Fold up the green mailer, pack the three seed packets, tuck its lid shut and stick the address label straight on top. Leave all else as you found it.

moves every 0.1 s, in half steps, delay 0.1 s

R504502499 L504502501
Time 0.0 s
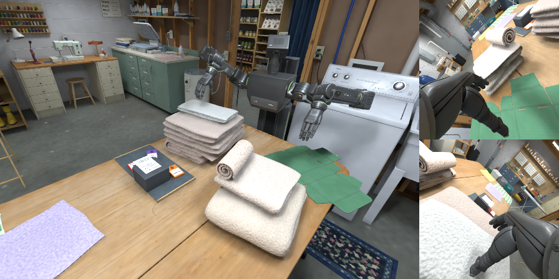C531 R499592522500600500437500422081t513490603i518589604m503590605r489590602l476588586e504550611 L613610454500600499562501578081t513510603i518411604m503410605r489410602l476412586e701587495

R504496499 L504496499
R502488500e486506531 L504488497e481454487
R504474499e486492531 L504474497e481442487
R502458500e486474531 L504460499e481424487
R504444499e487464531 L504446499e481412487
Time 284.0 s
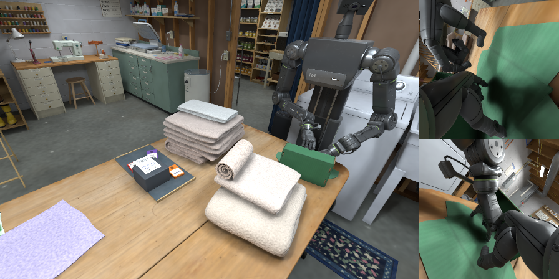C531 R639651477495595470487469406021t513516591i514563591m505537563r492534556l483533550e626614585 L639662456473590466581503442060t509511601i513413604m505463562r492466556l482467550e730609491

R514496550511544496500t500485512i500517513
R514494550512546498500t501483510i500516508
R511494547512542498500t502486505i500510503
R509496535510532498500t500492501i500505500
hold
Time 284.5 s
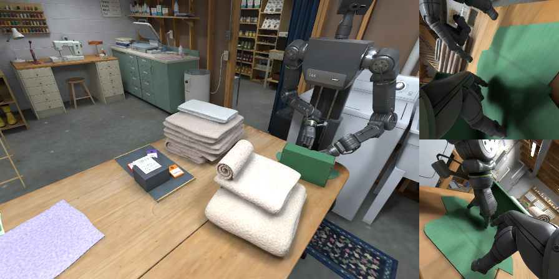C531 R641649486491597479461477411057t514493604i512587604m505537563r492534556l483533550e643611591 L639662456472590466581503442060t509511601i513413604m505463562r492466556l482467550e730609491

Rt499499500
hold
hold
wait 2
R500506500 Li508512503
R498518498502500500500
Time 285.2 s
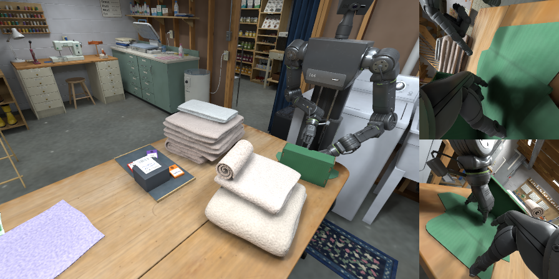C531 R642649489490598482454479414061t513489603i512589604m505537563r492534556l483533550e647609592 L639662456473590466581503442060t509511601i513413604m505463562r492466556l482467550e730609491

R497534496506500497500
R495548493507500497500
R497552493507500495500
R497548494507500495500
R497540496507500497500
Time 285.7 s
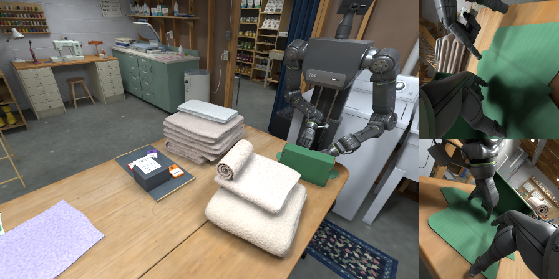C531 R641655488491598485454483413061t513489603i512589604m505537563r492534556l483533550e647610590 L639662457473590466581503442060t509511601i513412604m505463562r492466556l482467550e731609491

R497528496
hold
hold
hold
Li509513503
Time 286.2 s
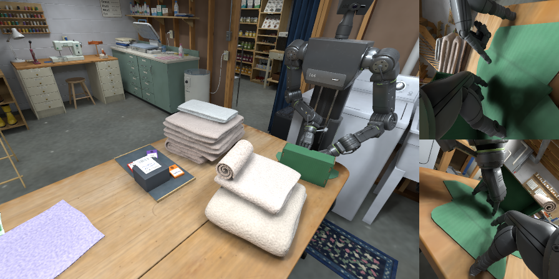C531 R641660488492599488453486413061t513489603i512589604m505537563r492534556l483533550e646611588 L639662456473590466581503442060t509511601i513412604m505463562r492466556l482467550e731609491

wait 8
R500500500487500507500
R502496500476500513500
R504492497466500516500
R503492493466498516500e504492522
R500494488474498513500e500496512
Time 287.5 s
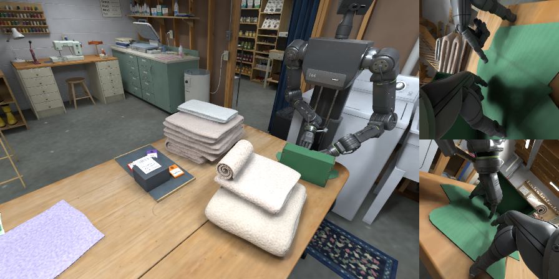C531 R641658487486596477454473415061t513489603i512589604m505537563r492534556l483533550e647610590 L639662457472590466581503442060t509511601i513412604m505463562r492466556l482467550e731609491

R495498485483498509500e496502501
R491500485e497504494
R492502487e497504493
R492500491494500503500t500503501
R495496495491500504500t500505502
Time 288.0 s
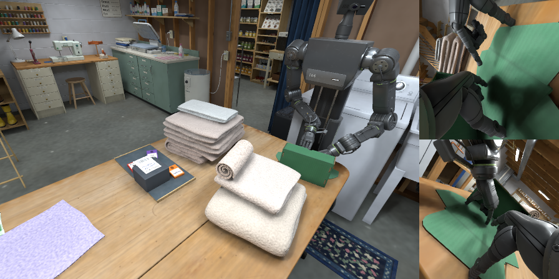C531 R641657485482593468457463418065t513485602i512589604m505537563r492534556l483533550e647610591 L639662457472590466581503442060t509511601i513412604m505463562r492466556l482467550e730610491

R498492500483502507500t499507502
R501486504478502510500t499509503
R501482506474500515500
R501480506472500515500t500505501
R503478506474500515500t500499500
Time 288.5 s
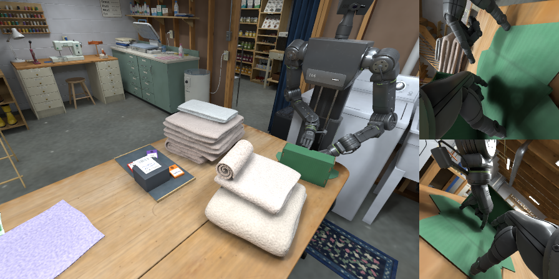C531 R640654485476587457459451423058t512492604i512589604m505537563r492534556l483533550e647609593 L639662457472590466581503442060t509511601i513412604m505463562r492466556l482467550e730609491

R502476502476500513500t500497499
R498472498479502510500
R495470493483504509500
R488468488491510506500
R483468483496516503500
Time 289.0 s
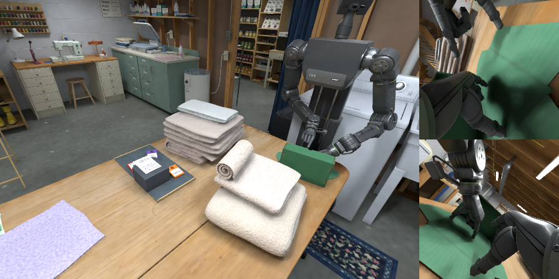C531 R640648485469578445463437432060t512490603i512589604m505537563r492534556l483533550e643610595 L639662457472590466581503442060t509511601i513412604m505463562r492466556l482467550e731609491

R477472476502520498500
R472476469505522495500
R463484464511522492500t501500500e535500459
R454492462516522489500e519506450
R448504461518522486500e503512442
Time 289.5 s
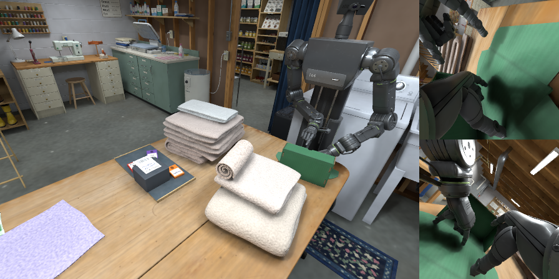C531 R635642480463580452453439436060t512490603i512589604m505537563r492534556l483533550e649610590 L639662457472590466581503442060t509511601i513412604m505463562r492466556l482467550e730609491

R448512461519522484500e491514439
R448520463517520485500e476516439
R451526465517516485500e463516442
R453534468514510487500e450516450
R458538473512504488500e445514457
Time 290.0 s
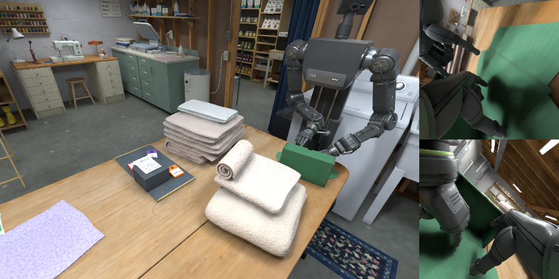C531 R625645473466588467439452437060t513490603i512589604m505537563r492534556l483533550e646612578 L639662457473590466581503442060t509511601i513412604m505463562r492466556l482467550e731609491

R465540478e454510470
R472536483e467506478
R484528489e483504487
R491516496
hold
